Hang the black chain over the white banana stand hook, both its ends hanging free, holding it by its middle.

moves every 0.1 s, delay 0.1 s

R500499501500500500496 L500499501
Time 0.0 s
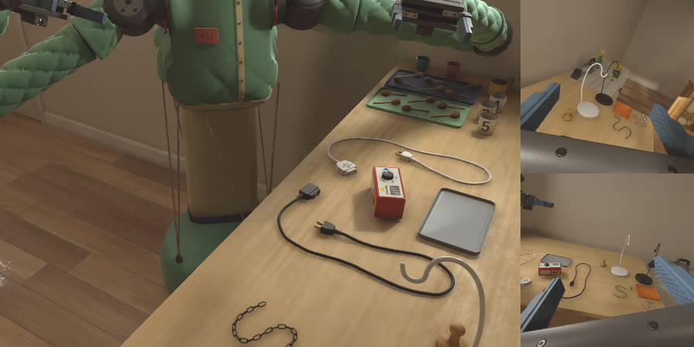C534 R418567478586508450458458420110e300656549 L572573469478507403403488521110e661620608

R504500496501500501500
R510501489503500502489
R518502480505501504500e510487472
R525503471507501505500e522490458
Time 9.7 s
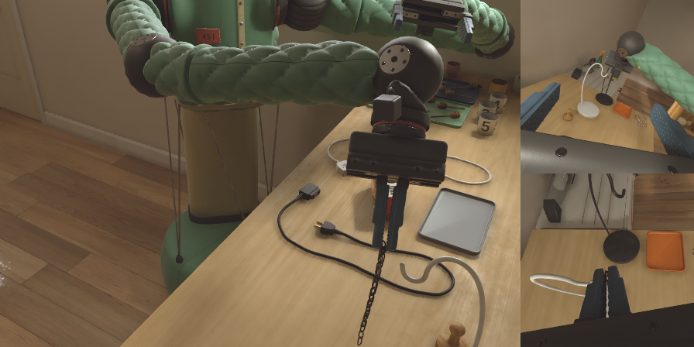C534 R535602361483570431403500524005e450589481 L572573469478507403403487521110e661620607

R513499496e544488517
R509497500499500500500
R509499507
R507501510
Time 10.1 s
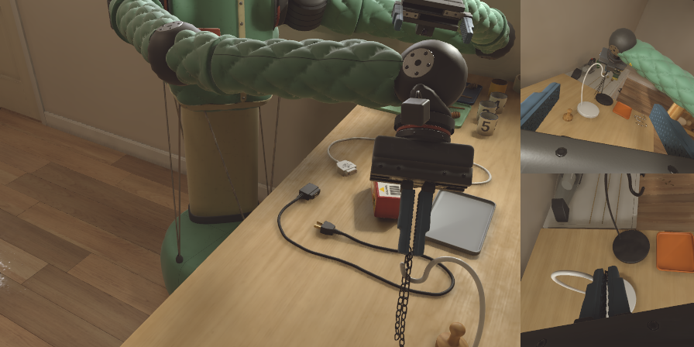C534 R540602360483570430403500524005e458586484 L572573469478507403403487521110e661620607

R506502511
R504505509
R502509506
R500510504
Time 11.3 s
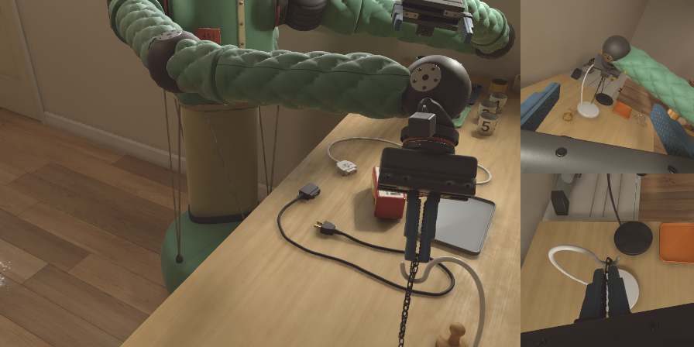C534 R543608363483570430403500524005e457589483 L572573469478507403403487521110e661620607

hold
hold
R499497504500500500507
R503493511
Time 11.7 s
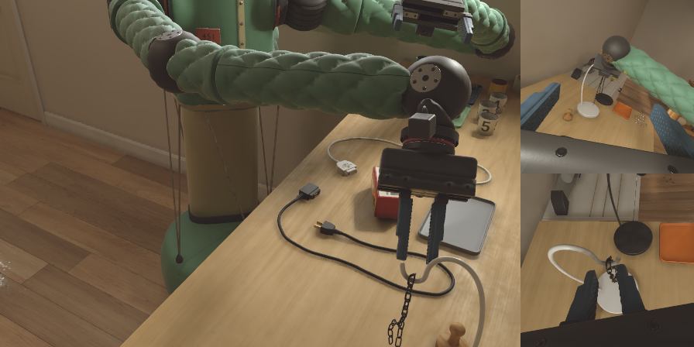C534 R544608363483570430403500524031e457589483 L572573469478507403403487521110e661620607

R506487521500500499520
R509480531502500499500
R510474536503500499521
R510471537503500499500
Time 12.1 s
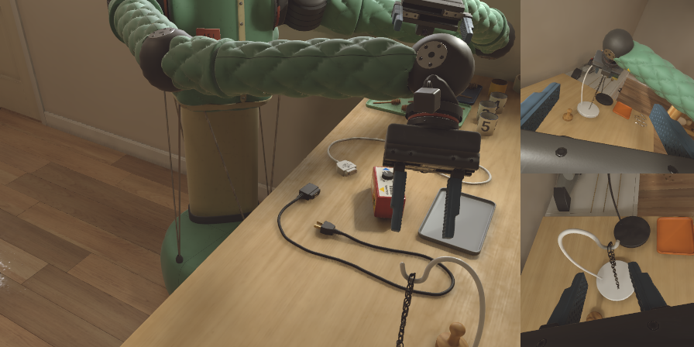C534 R548601374484571432403501523071e453587482 L572573469478507403403487521110e661620607

R507474532504500499509
R505480525
R503486516503500500500
R501492508
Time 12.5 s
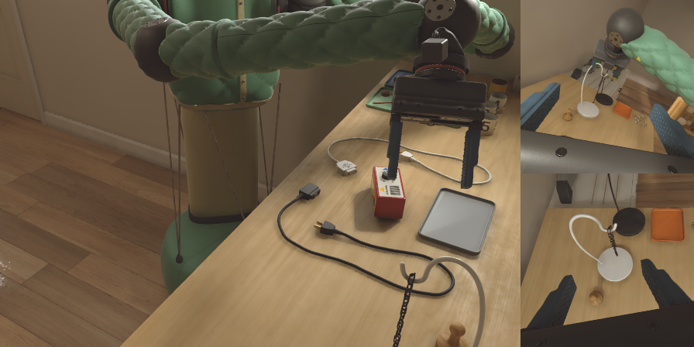C534 R551593385485574435403500523080e452583483 L572573469478507403403487521110e661620607

hold
hold
hold
hold
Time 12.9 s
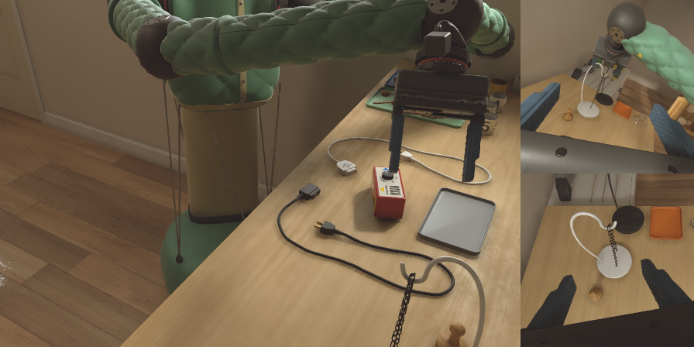C534 R551592385484575435403500523080e452582483 L572573469478507403403487521110e661620607

hold
hold
hold
hold
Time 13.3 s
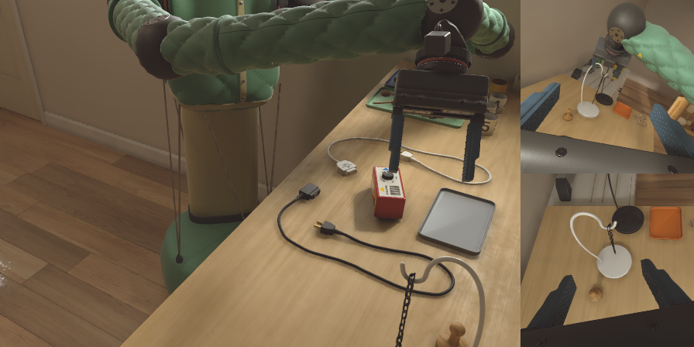C534 R551592385484575435403500523080e452582483 L572573469478507403403487521110e661620607

hold
hold
hold
hold
